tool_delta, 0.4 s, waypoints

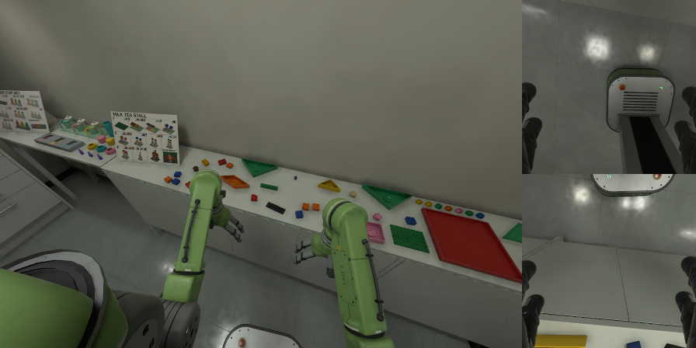R 192 607 222, 0 100 0, -98 0 18, 126, tips 18 -74 147, 18 74 147, -18 74 147, -18 -74 147. L -148 606 323, 0 100 0, 98 0 -18, 126, tips 18 74 147, 18 -74 147, -18 -74 147, -18 74 147. Base. Camera 734, 0 70 72, 100 0 0

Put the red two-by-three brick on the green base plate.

R499500500 L500500500 B567612481
